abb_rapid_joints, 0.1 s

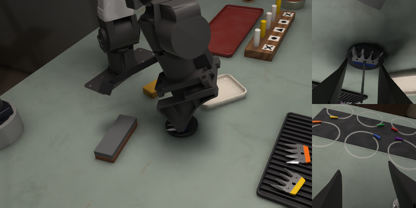R joints -51 -60 165 40 35 111, 272 -304 124, 84 26 -48, 42 -86 28, 75. L joints 27 -8 134 41 107 51, 289 202 24, 33 17 -93, -44 90 0, 51. Camera 559 -174 418, -52 60 -61, 80 60 -9
T_ROB_R: MoveAbsJ [-51.3,-59.6,165.3,40.2,35.4,111.2], vmax, fine, tool0;
T_ROB_R: g_MoveTo 75.0;
T_ROB_L: MoveAbsJ [27.2,-7.6,133.6,40.8,107.3,51.5], vmax, fine, tool0;
T_ROB_L: g_MoveTo 51.0;

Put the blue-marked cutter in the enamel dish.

T_ROB_L: MoveAbsJ [27.0,-7.6,134.4,40.2,107.2,51.3], vmax, fine, tool0;
